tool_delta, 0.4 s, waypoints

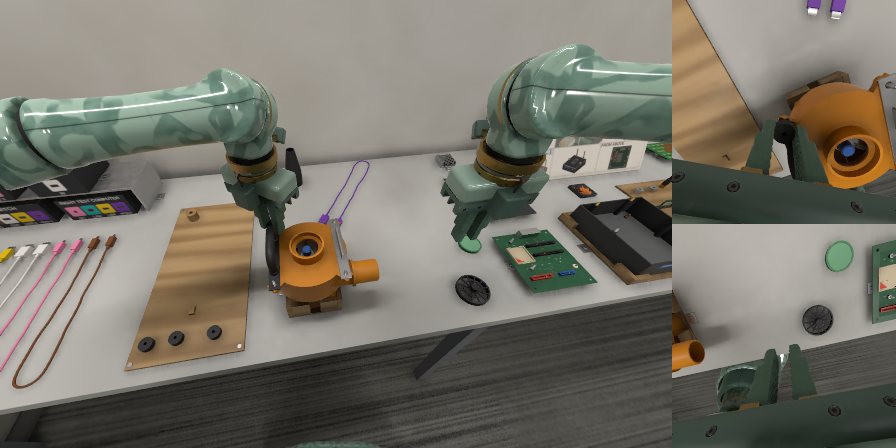R 210 310 262, 2 100 0, 99 -2 17, 14. L -118 343 310, 0 100 0, 89 0 -46, 21. Base. Head 0 48. Camera 1291, 0 74 67, 100 0 0

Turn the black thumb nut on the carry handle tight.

R500500500501499500500 L500501501500500511492 B500500500
